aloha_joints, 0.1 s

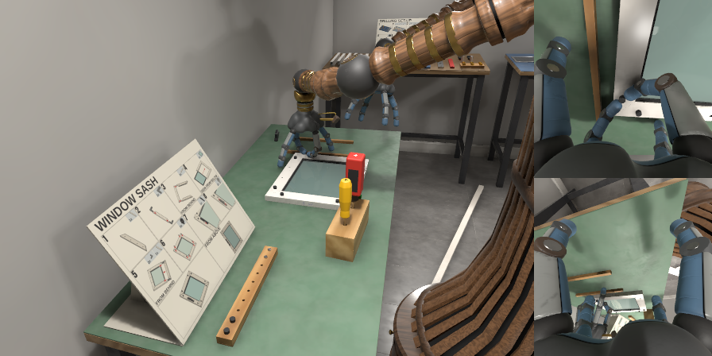R joints 103 82 -121 118 84 -55 -101, 418 -483 79, 12 32 -94, -42 87 25, 195, tips 0 -109 179, 110 0 179, 0 110 179, -110 0 179. L joints -12 63 -84 54 65 -80 21, 653 -231 19, -2 2 -100, -70 72 3, 14, tips 0 16 161, 117 0 177, -1 -17 161, -119 0 176. Torso joints 467. Base. Camera 442 1147 653, 23 -86 -46, -97 -23 -6
[-0.201, 1.092, -1.466, 0.946, 1.127, -1.400, 0.368, 0.07, 0.000, 0.016, 0.161, 0.117, 0.000, 0.177, -0.001, -0.017, 0.161, -0.119, 0.000, 0.176, 1.797, 1.423, -2.106, 2.061, 1.473, -0.962, -1.756, 1.00, 0.000, -0.109, 0.179, 0.110, 0.000, 0.179, 0.000, 0.110, 0.179, -0.110, 0.000, 0.179, 0.467, 0.000, 0.000, 0.000]

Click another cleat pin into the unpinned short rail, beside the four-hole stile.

[-0.201, 1.093, -1.466, 0.946, 1.127, -1.401, 0.368, 0.09, 0.000, 0.018, 0.162, 0.126, 0.000, 0.172, -0.001, -0.019, 0.162, -0.128, 0.000, 0.171, 1.797, 1.423, -2.106, 2.060, 1.473, -0.962, -1.757, 1.00, 0.000, -0.109, 0.179, 0.110, 0.000, 0.179, 0.000, 0.109, 0.179, -0.109, 0.000, 0.179, 0.467, 0.000, 0.000, 0.000]
